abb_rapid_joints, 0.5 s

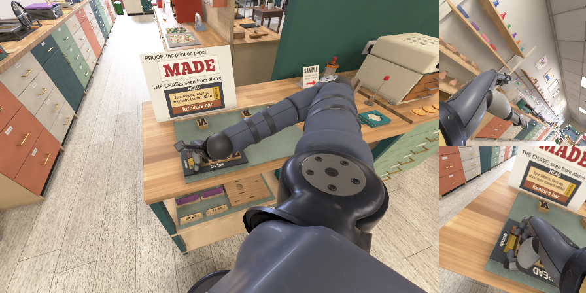R joints 79 79 -108 135 23 -63 119, 441 -293 26, 19 28 -94, 83 -56 0, 23, tips 16 20 106, 16 74 108, 6 43 67, -9 40 58, -22 40 53. L joints 8 29 -10 138 -33 -50 127, 532 252 321, 90 -41 13, -35 -88 -33, 96, tips 15 12 123, 21 -106 124, 4 -106 125, -13 -107 122, -28 -104 102. Torso joints 691. Base. Head -49 47. Camera 102 -60 542, 45 -52 -73, -76 -65 0
T_ROB_R: MoveAbsJ [78.6,79.2,-107.8,135.3,22.9,-63.0,118.5], vmax, fine, tool0;
T_ROB_R: g_MoveTo 23.4;
T_ROB_R: Set_thumb [15.8,20.3,106.4];
T_ROB_R: Set_index [16.2,74.0,108.5];
T_ROB_R: Set_middle [6.4,43.4,66.6];
T_ROB_R: Set_ring [-9.5,40.2,58.2];
T_ROB_R: Set_little [-22.0,40.4,53.3];
T_ROB_L: MoveAbsJ [8.1,28.9,-9.6,137.9,-33.1,-49.7,126.9], vmax, fine, tool0;
T_ROB_L: g_MoveTo 96.0;
T_ROB_L: Set_thumb [15.0,12.0,123.1];
T_ROB_L: Set_index [21.1,-105.6,124.2];
T_ROB_L: Set_middle [4.0,-106.2,125.3];
T_ROB_L: Set_ring [-12.6,-106.9,121.5];
T_ROB_L: Set_little [-28.2,-104.4,102.2];
Set_torso [690.8];
Set_base [0.0,0.0,0.0];
Set_head [-49.2,46.9];

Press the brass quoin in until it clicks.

T_ROB_R: MoveAbsJ [83.8,84.1,-102.8,139.1,33.2,-65.4,110.8], vmax, fine, tool0;
T_ROB_R: g_MoveTo 43.3;
T_ROB_R: Set_thumb [15.1,5.6,121.8];
T_ROB_R: Set_index [15.4,87.0,123.5];
T_ROB_R: Set_middle [6.4,43.3,73.4];
T_ROB_R: Set_ring [-10.4,40.8,63.7];
T_ROB_R: Set_little [-21.3,39.2,59.1];
T_ROB_L: MoveAbsJ [8.0,28.9,-9.6,138.0,-33.1,-49.7,126.9], vmax, fine, tool0;
Set_base [0.1,0.0,0.0];
Set_head [-49.0,46.9];
